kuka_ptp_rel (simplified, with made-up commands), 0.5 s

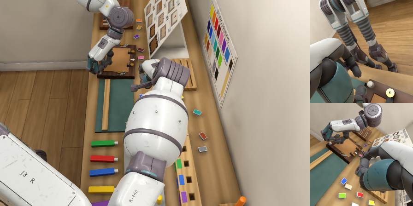R joints 60 50 -63 114 87 -55 -30, 544 -56 203, 2 14 -99, 15 98 14, 0, tips 44 96 117, 40 136 149, 7 50 80. L joints 75 56 -98 105 -72 76 71, 429 245 49, -1 -1 -100, 87 49 -1, 9, tips 24 -38 134, 26 -79 135, 9 -54 88. Torso joints 562. Base. Camera 285 -734 988, 25 60 -76, 94 -34 4

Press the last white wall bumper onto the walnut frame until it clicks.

R: PTP_REL {A1 -0.05, A2 0.06, A3 0.00, A4 0.05, A5 0.01, A6 0.04, A7 -0.02}
L: PTP_REL {A1 0.02, A2 -0.30, A3 0.04, A4 -0.08, A5 0.01, A6 0.00, A7 0.24}
L: GRIP(10.4)
L: SET_middle({middle_x 0.0, middle_y 0.3, middle_z 4.2})
